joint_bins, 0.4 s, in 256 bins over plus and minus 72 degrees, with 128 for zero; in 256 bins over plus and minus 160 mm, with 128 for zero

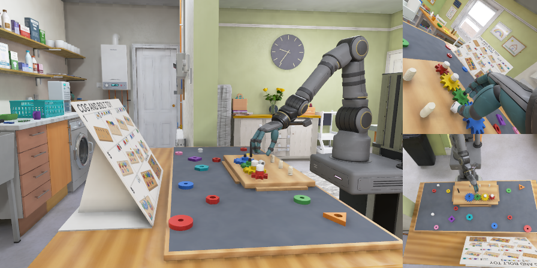R joints -19 1 -5 136 -31 -13 31, 466 145 83, 25 16 -95, 91 31 29, 29, tips 13 18 104, 18 60 105, 3 60 105. Torso joints 533. Base. Camera 753 986 265, -10 -98 -14, -100 10 1

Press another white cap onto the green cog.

127 133 127 129 138 123 118 92 128 128 128 128 128 128 128 128 128 128 128 128 128
